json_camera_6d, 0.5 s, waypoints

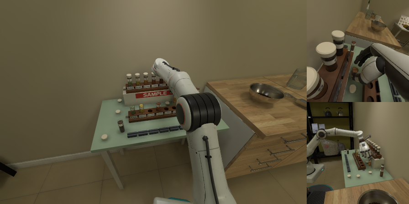R 171 -78 904, -1 53 85, 100 -1 1, 38, tips 21 37 177, 34 96 178, 9 96 178, -14 57 94, -30 56 85. Base. Head 7 38. Camera 614, 0 -78 -62
{"arm": {"position": [0.171, -0.078, 0.904], "rotation": [-0.012, -0.848, 0.531, 1.000, -0.007, 0.012], "gripper": 0.038, "thumb": [0.021, 0.037, 0.177], "index": [0.034, 0.096, 0.178], "middle": [0.009, 0.096, 0.178], "ring": [-0.014, 0.057, 0.094], "little": [-0.030, 0.056, 0.085]}, "base": [0.000, 0.000, 0.000], "head": [0.130, 0.669]}

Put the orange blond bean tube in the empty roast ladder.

{"arm": {"position": [0.171, -0.063, 0.917], "rotation": [-0.019, -0.846, 0.533, 1.000, -0.011, 0.018], "gripper": 0.021, "thumb": [0.021, 0.042, 0.177], "index": [0.034, 0.087, 0.178], "middle": [0.009, 0.086, 0.178], "ring": [-0.014, 0.056, 0.092], "little": [-0.030, 0.056, 0.084]}, "base": [0.000, 0.000, 0.000], "head": [0.130, 0.669]}
